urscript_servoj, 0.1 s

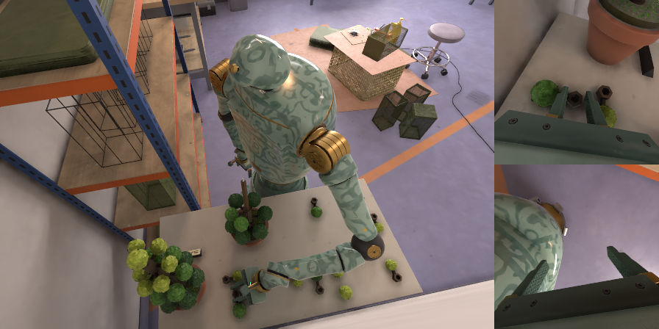R joints 2 24 -81 42 -15 -19 -73, 27 -284 341, 0 1 -100, -1 -100 -1, 110. L joints 16 54 -30 106 53 -40 -161, 525 298 725, 66 -31 -69, -43 -90 0, 31. Torso joints 247. Base. Camera 524 439 1715, -33 -45 -83, -76 65 -5
servoj([0.0383, 0.4249, -1.4155, 0.7313, -0.2672, -0.3378, -1.2807]) # right
rq_move(0) # right
servoj([0.2869, 0.9450, -0.5192, 1.8456, 0.9186, -0.6982, -2.8165]) # left
rq_move(183) # left
set_torso([0.247])
set_base([0.000, 0.000, 0.0000])

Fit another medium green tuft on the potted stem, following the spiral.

servoj([0.2880, 0.9433, -0.5198, 1.8434, 0.9192, -0.6987, -2.8176]) # left
set_base([0.000, 0.000, -0.0001])
